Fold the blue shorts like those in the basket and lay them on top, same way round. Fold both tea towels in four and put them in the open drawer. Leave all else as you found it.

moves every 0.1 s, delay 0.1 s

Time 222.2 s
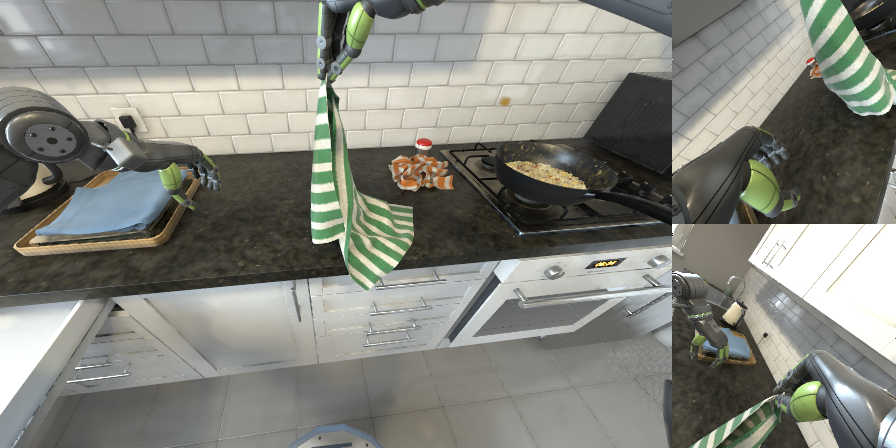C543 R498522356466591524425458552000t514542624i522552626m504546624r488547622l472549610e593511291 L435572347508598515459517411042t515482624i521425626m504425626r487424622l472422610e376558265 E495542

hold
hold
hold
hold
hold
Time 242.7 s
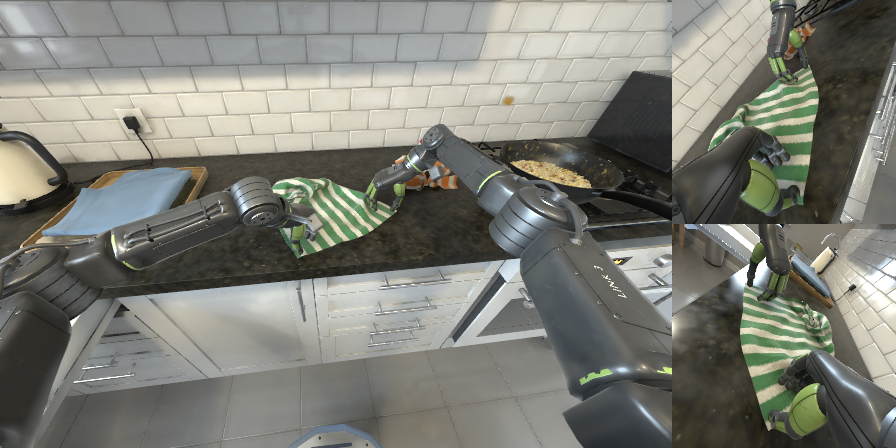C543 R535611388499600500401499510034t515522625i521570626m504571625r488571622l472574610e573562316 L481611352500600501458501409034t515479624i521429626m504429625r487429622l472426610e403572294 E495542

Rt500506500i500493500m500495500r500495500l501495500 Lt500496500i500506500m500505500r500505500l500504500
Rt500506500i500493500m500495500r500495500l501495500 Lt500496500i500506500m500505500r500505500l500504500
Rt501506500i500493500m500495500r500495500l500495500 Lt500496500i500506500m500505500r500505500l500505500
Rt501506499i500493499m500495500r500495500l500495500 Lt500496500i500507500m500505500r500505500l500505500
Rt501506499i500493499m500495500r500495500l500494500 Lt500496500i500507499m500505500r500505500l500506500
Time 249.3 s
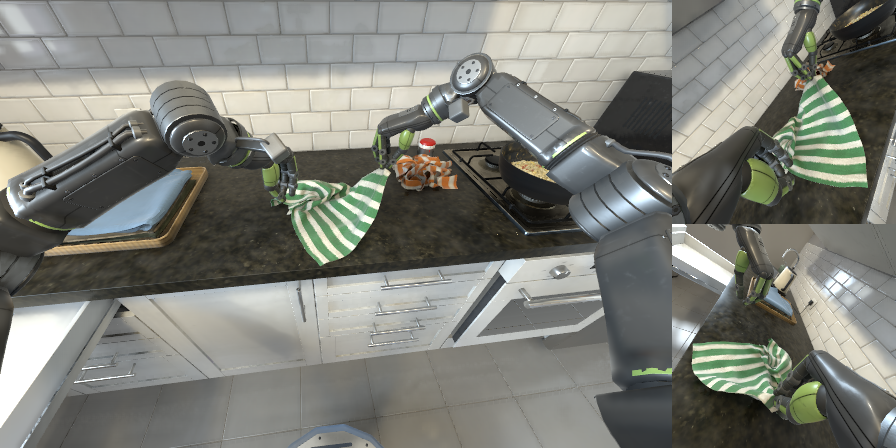C543 R529573379487599505405487529000t516540624i521550626m504553627r488547622l473549609e591548308 L475574350505599511458512410015t514468624i522436626m502440626r487440622l471437611e397556291 E495542

R500507499 L515513496498500501500i499493499m502491499r500491499l501492499
R500508500499499499500 L515515496498500501500t500502500
R501510500 L515517496498500501500
R501510500 L515518497498500501500m500499500
R501510500500499499500 L516519497498500501500t501499501
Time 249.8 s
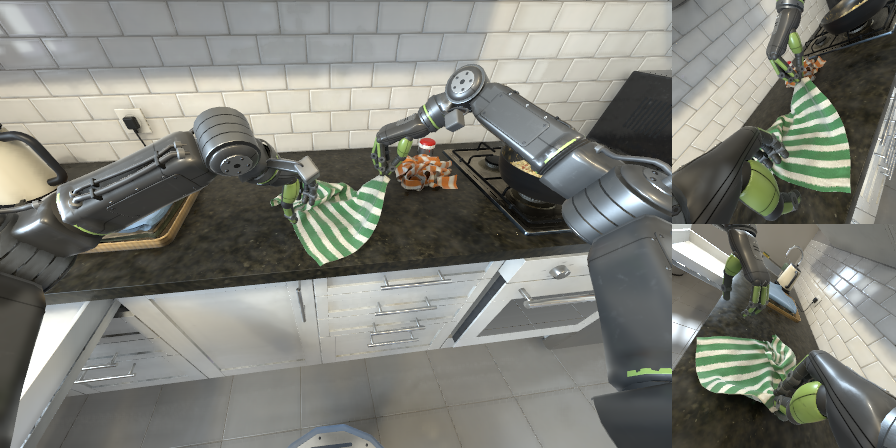C543 R530578379489599503405488528000t516540624i521550626m504553627r488547622l473549609e591550309 L483582348503600507458508409046t514484624i521423626m504423626r487423622l472421610e403559295 E495542

R501510500 L514519497498500501500
R500510500500499499500 L513519497
R500509500 L511518498499500500500
R500509500 L510518498498500500500
R501508500500500499500 L509516498498500501500e509505504
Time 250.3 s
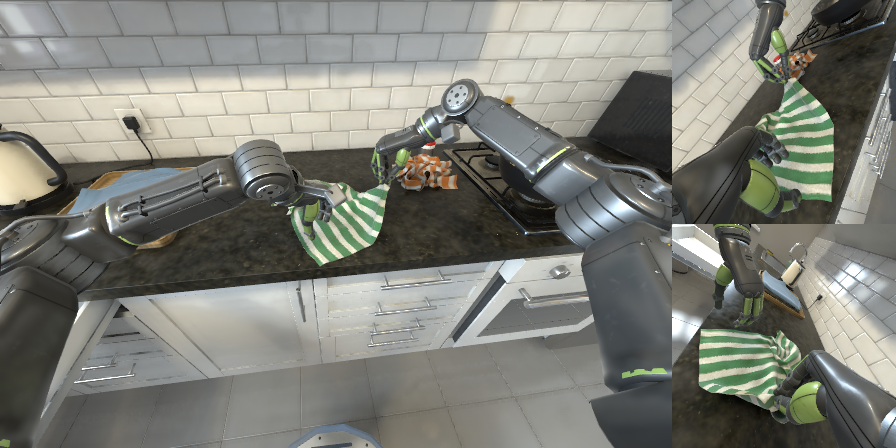C543 R530584380490599503404490526000t515540624i521550626m504553627r488547622l473549609e590553309 L491593347501600504458504409045t515484625i521423626m504423626r487423622l472421610e408564299 E495542

R501508500 L508516498e507504503
R500507500500499499500 L506514499499500500500
R500506500 L505512498499500500500
R500503499 L503507498
R500500498500500500500
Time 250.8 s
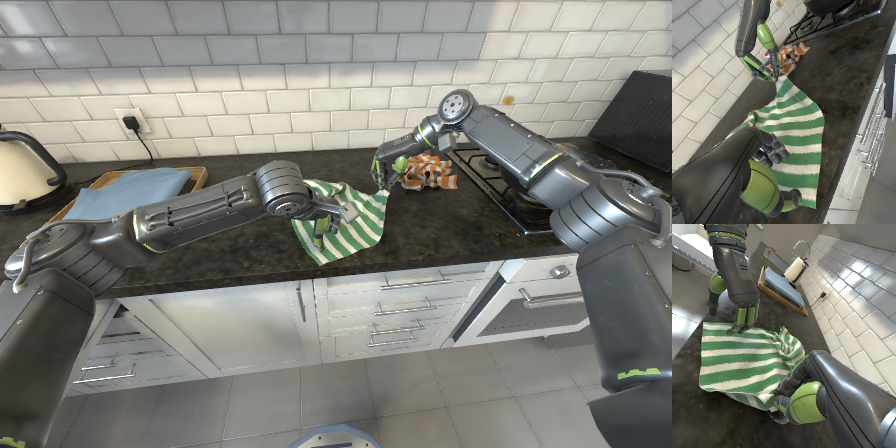C543 R531589380491600503404491526000t515540624i521550626m504553627r488547622l473549609e590555309 L495602347500600501458501409045t515483625i521423626m504423626r487423622l472421610e412567300 E495542

hold
hold
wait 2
R499499500 L499499500
R498498500
hold
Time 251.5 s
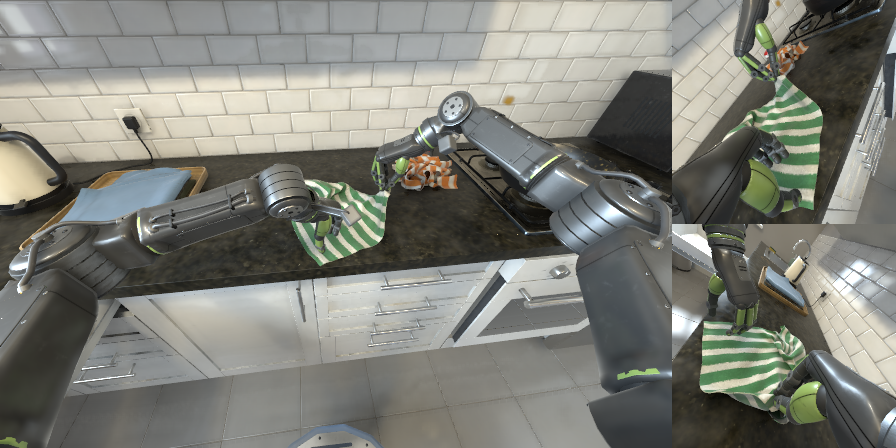C543 R531589381491600503404491525000t515540624i521550626m504553627r488547622l473549609e590555309 L495603347500600501458501409045t515483625i521423626m504423626r487423622l472421610e412567300 E495542

hold
hold
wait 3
L498502499
L498507499
L499510499
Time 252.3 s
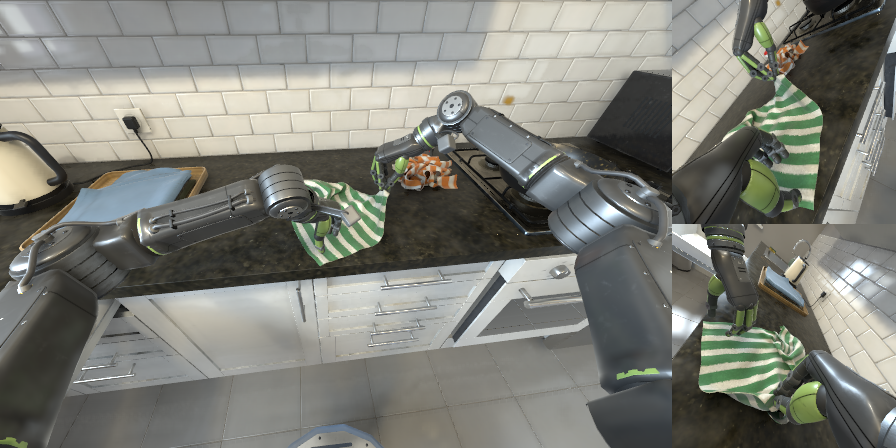C543 R531589381491600503404491525000t515540624i521550626m504553627r488547622l473549609e589555309 L495604347500600501458501409045t515483625i521423626m504423626r487423622l472421610e412568300 E495542

L499511499
L499512499
L499512499
L499510500
L499508500
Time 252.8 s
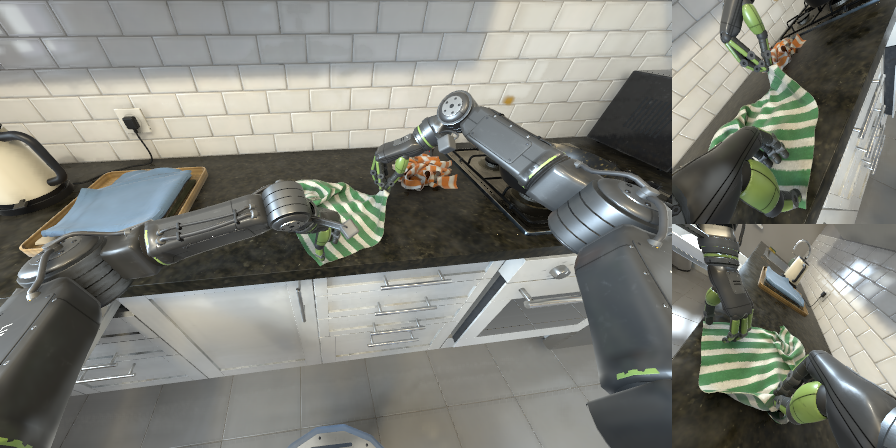C543 R531589381491600503404491525000t515540624i521550626m504553627r488547622l473549609e589555309 L495610347500600501458501409045t515483625i521423626m504423626r487423622l472421610e412571299 E495542

L499504499
hold
hold
Lt500494500i500505500m500505500r500505500l500503500
hold
Li500505500m500505500r500505500l500503500
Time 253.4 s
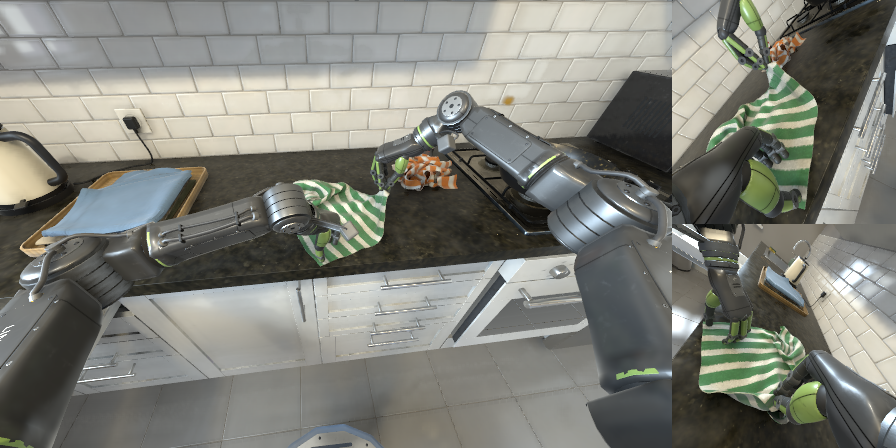C543 R531589381491600503404491525000t515540624i521550626m504553627r488547622l473549609e589555310 L495611347500600501458501409044t515483625i521424626m504424626r487424622l472421610e412572299 E495542

Lt500494500i500505500m500506500r500505500l500504500
Lt500494500i500505500r500505500
Li500506500m500506500r500505500l500504500
Lt500493500i500506500m500506500r500505500l500505500
Lt500493500i500506500m500506500r500505500
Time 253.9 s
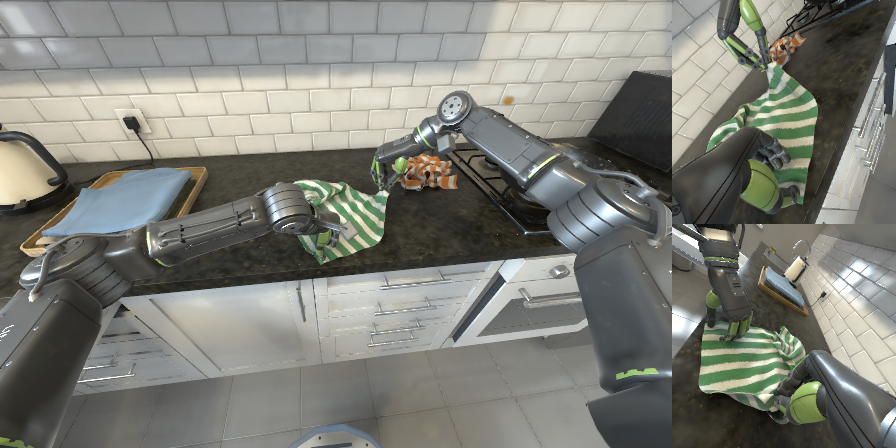C543 R531589381491600503404491525000t515540624i521550626m504553627r488547622l473549609e589555310 L495611347500600500458501409029t515478625i521434626m504434626r487434622l472428610e412572299 E495542

Lt501492500i500506500m500506500r500505500l501506500
Lt501492500i500506500m500506500r500505500l501506500
Lt501492499i500506499m500506499r500505500l500506500
Lt501492499i500507499m500506499r500505500l500506500
Lt501493499i500506500m500505500r500505500l500506500
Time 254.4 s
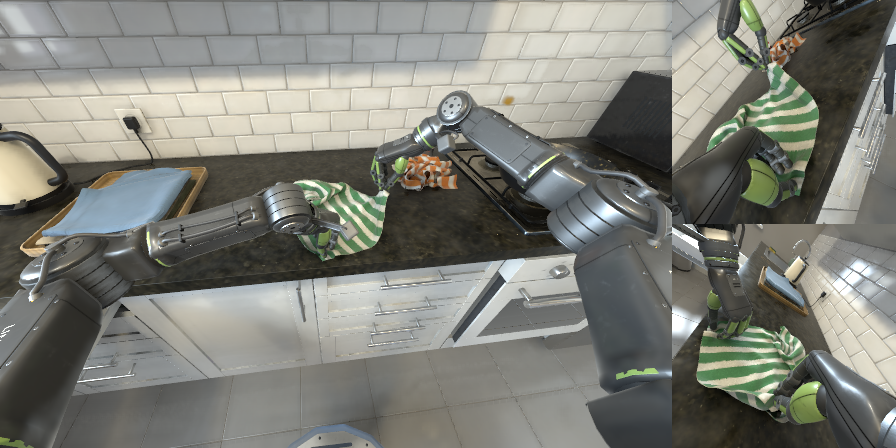C543 R531589381491600503404491525000t515540624i521550626m504553627r488547622l473549609e589555310 L495611347500600501458501409012t514469625i521442626m504443625r487441622l473436610e412572299 E495542

Lt501494500m500505500r500505500l500506500
Lt500495500i500506500m500505500r500505500l500506499
Lt500494500i500507499m500505500r500505500l500506499
Lt500493499i500507498m500505500r500505500l500506500
Lt501492500r500505500l500505500
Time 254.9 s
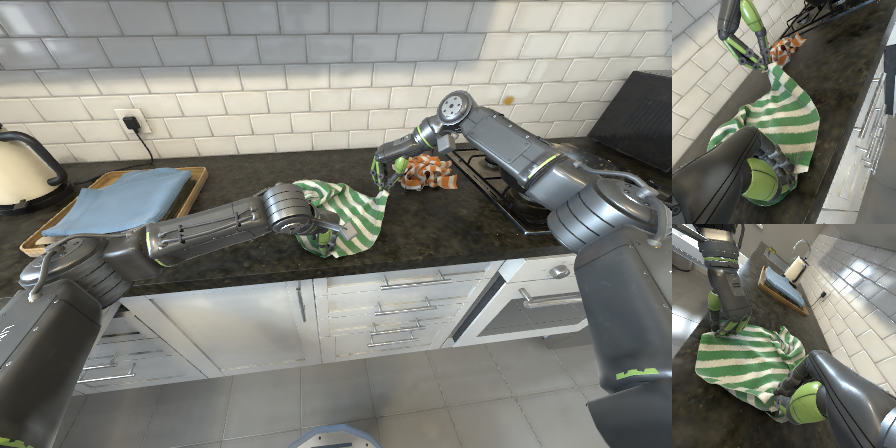C543 R531589381491600503404491525000t515540624i521550626m504553627r488547622l473549609e589555310 L495611347500600501458501409000t514462625i521450626m504451625r487449622l472447609e412572299 E495542

Lt501493500
Lt501492499
Lt502482494i499507497m501504498
Lt504469487i498514494m501508496
Lt506460479i497519490m501510494
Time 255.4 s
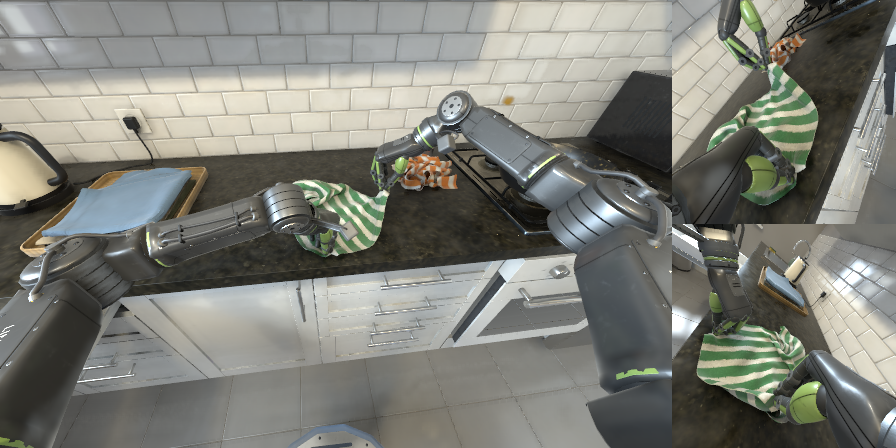C543 R531589381491600503404491525000t515540624i521550626m504553627r488547622l473549609e589555310 L495611347500600501458501409000t513459626i522452625m504453626r487453622l472451609e412572299 E495542

hold
Lt507463481i498520490
hold
hold
L500503498
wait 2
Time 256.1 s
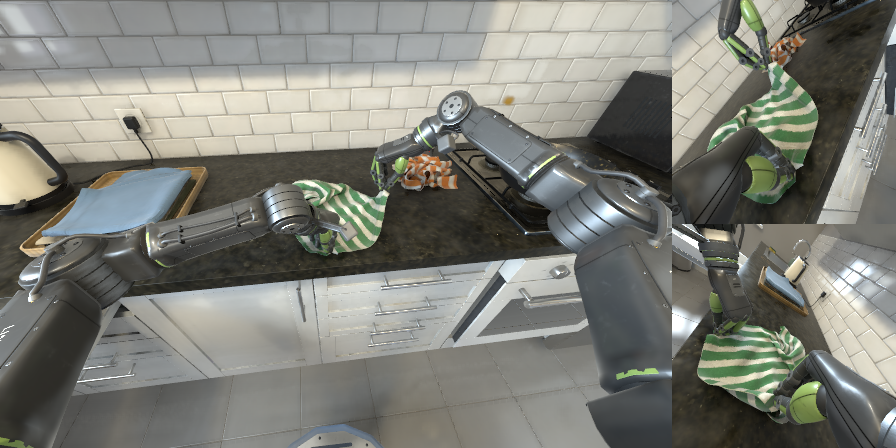C543 R531589381491600503404491525000t515540624i521550626m504553627r488547622l473549609e589555310 L495611347500600501458501409000t515456625i522451625m507452626r487453622l472451609e412572299 E495542

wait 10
R500496499 L499493498500500500500
R501493499 L498484497501499500500
R501491498500499500500 L497477498
R501490498e497492501 L497475498501499499500
R501489498 L496474498502498499500
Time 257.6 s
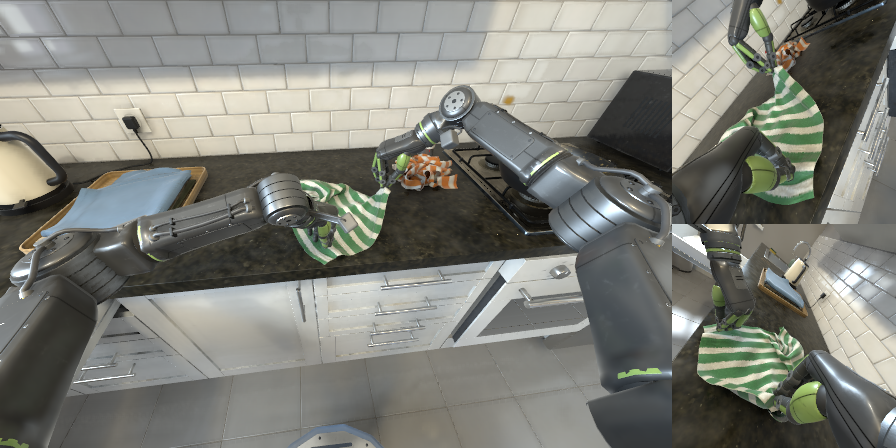C543 R531586381491600502403491525000t515540624i521550626m504553627r488547622l473549609e589554309 L494605347501600502459502409000t515456625i522451625m508452626r487454622l472451609e411570299 E495542

R501489498 L495474498e496486500
R500488498500499500500 L495474497501499499500t500501499i499499500m496498499r500496500l500498500e497485500
R500487498 L494473498502499499500l501496500e495485499
R499486497500499500500 L493473498502498499500e496487499
R499485497 L492472498t502489496i499506498m500502499l500498500
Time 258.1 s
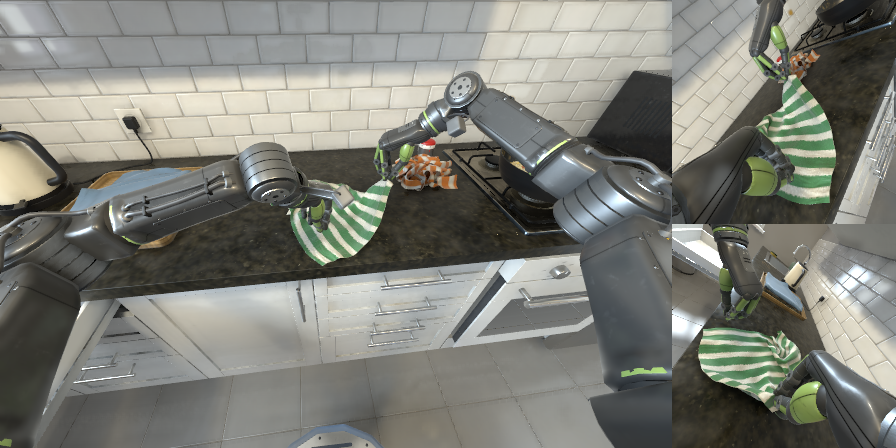C543 R532580380491600502403491523000t515540624i521550626m504553627r488547622l473549609e588550309 L491589346502600506462506408000t514458624i521449626m504450625r487450622l473447609e409561299 E495542

R500483497500499500500 L492471497502498500500t502488495
R500483497 L491470497502498499500t501495498i500503499m500501500
R498480496501502502500 L489469497503500499500t501499499i500501499m500499500
R497479494501504503500 L487469498504502498500
R495477491502505504500 L486469497504503498500t501497499m500500499
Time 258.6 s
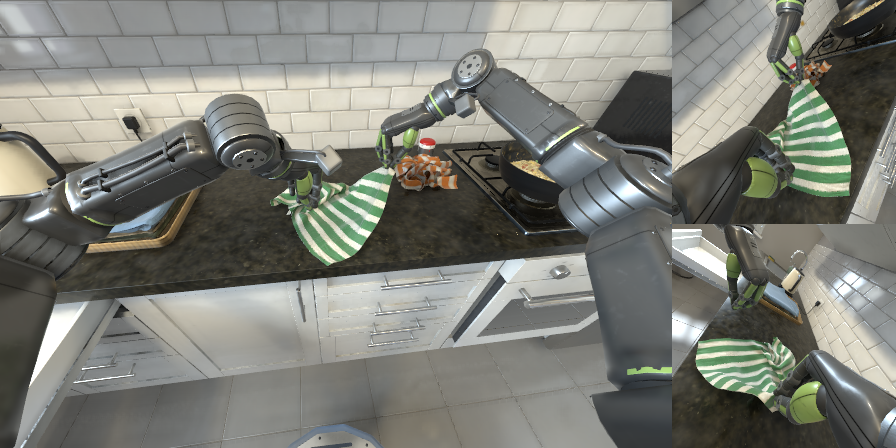C543 R532570379489599503404488525000t515540624i521550626m504553627r488547622l473549609e589546309 L486573346504599511463512408000t514457624i522449625m504450625r487450622l472447609e405554297 E495542

R491474489502506505500 L483468497504503498500t501496499i500502500m500501500
R488472487502506505500 L481468497504502498500m500501500
R487473487501505504500 L481471498504502498500i500503499
R492482491501503503500 L487481498503502499500t501498499i500502499
R497494496 L495493499
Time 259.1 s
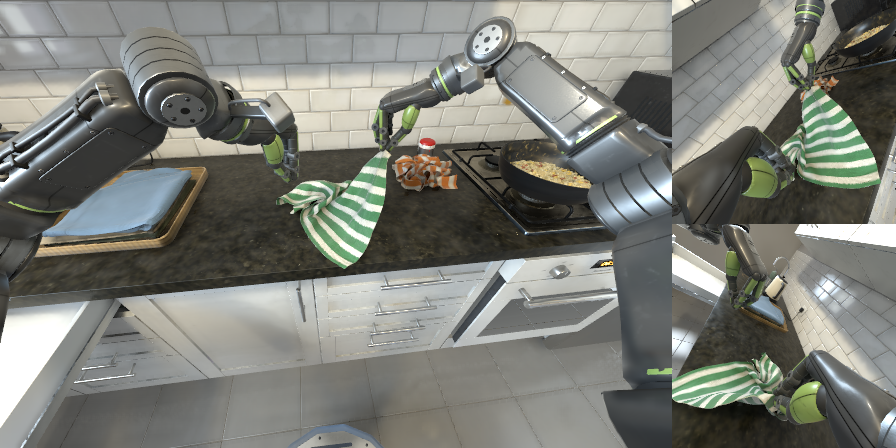C543 R526557374482598508408480533000t516540624i521550626m504553627r488547622l473549609e594543306 L477558346508598518460519411000t514457624i522449626m504450625r487450622l472447609e399550293 E495542

Lt501497499
Li499502499
hold
hold
hold
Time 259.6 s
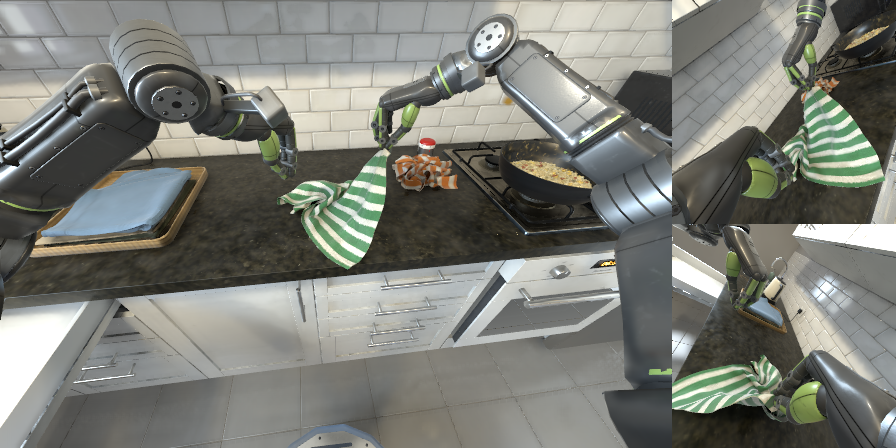C543 R526558374482598507408480533000t516540624i521550626m504553627r488547622l473549609e594544306 L477558346508598518460519411000t514457624i522448626m504450625r487450622l472447609e398550292 E495542

L500499498
hold
hold
hold
R501502505 L503504499499500500500t500500499i500499500m500498500r500497500l500498501
R503505511500500501500e493500504 L508509500499501501500t500513501i501487502m500489501r500488501l497487502e504501503
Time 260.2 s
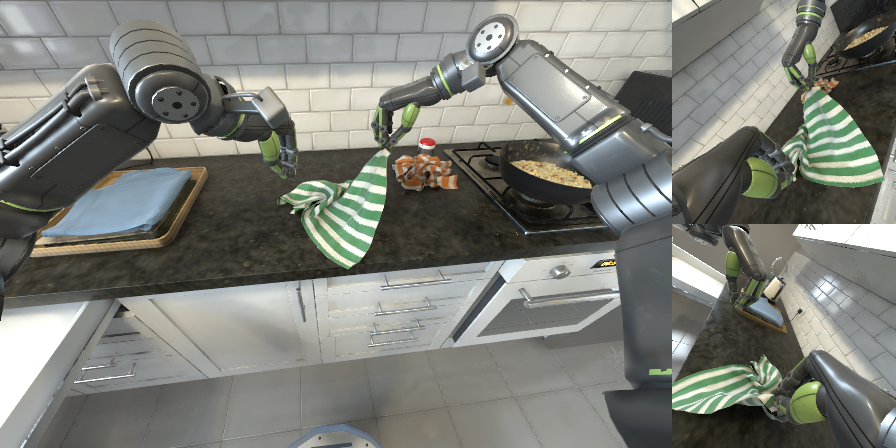C543 R526558374482598508408480533000t516540624i521550626m504553627r488547622l473549609e594544306 L478558346508598518460519411000t514457624i522448626m504450625r487449622l472447609e399550292 E495542

R504507515501500502500 L510512501498502501500t500527501i501477501m499476502r500478501l499476501
R504507516501500502500 L511513501498502501500t500530501i500472500m500477501r500476500l501474499
R504510517501500502500 L512515501498502501500m501486499r501485499
R503510518501500502500 L513516502498502501500m501489498r500490499l502491499
R503511518501500502500 L514517502498503501500t501503499i499498499m500493499r500494499
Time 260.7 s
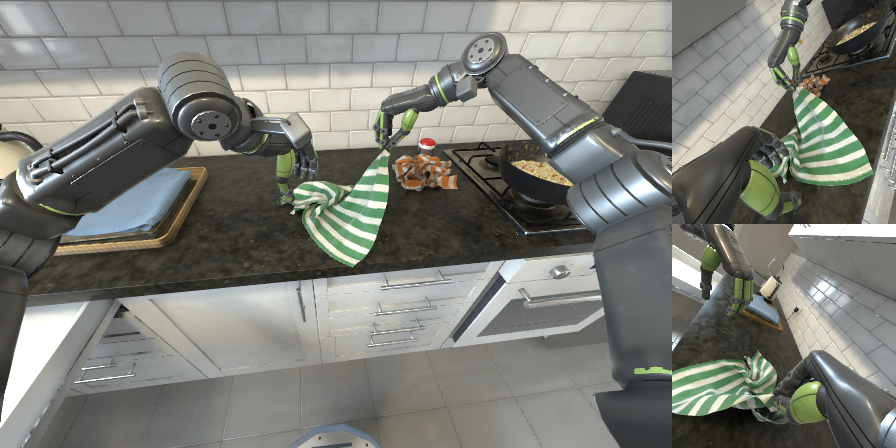C543 R529563384478597508409477533000t516540624i521550626m504553627r488547622l473549609e589545309 L484566347507599513456515411051t514488625i522418626m504425626r488423622l472418609e402552295 E495542

R503512518501500503500 L515518502498503501500t501500500
R504514518 L516518501498503502500r500498500
R503514517501500502500 L516518501498502502500
R502514516 L515518501498502501500
R502515514501500501500 L514517500498502501500
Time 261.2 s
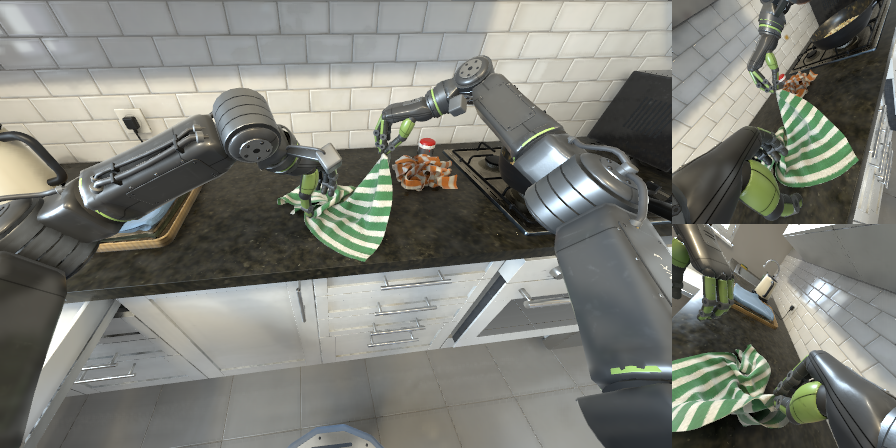C543 R530571394473596509410472532000t516540624i521550626m504552627r488547622l473549609e579548313 L492577348504600509451510413055t515489625i521418625m504418625r487418622l473415610e409556299 E495542

R501513512501500501500 L513515500498502501500
R500509507e455491507 L512513499498502500500
R499503500500501500500e468491504 L506508499
R499500497500501500500
hold
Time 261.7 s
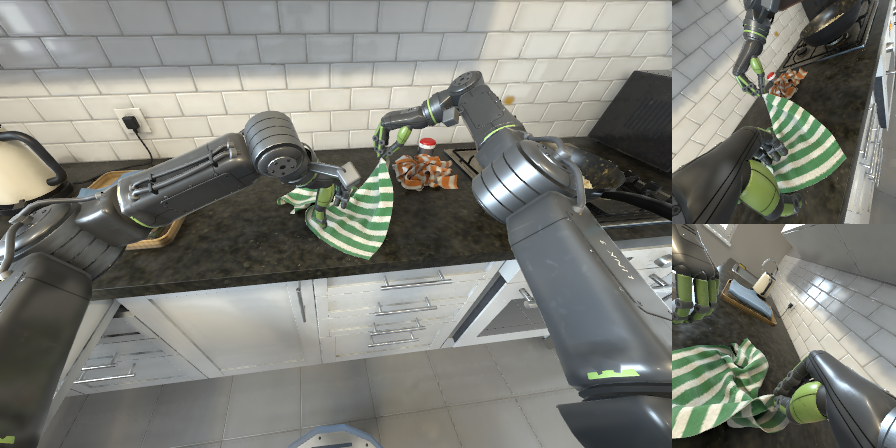C543 R531576400472595510410470532000t516540624i521550626m504552627r488547622l473549609e560545316 L498584348503600505449506414055t515489625i521418625m504418625r487418622l473415610e414559301 E495542

hold
hold
R500499497
hold
L499499500
hold
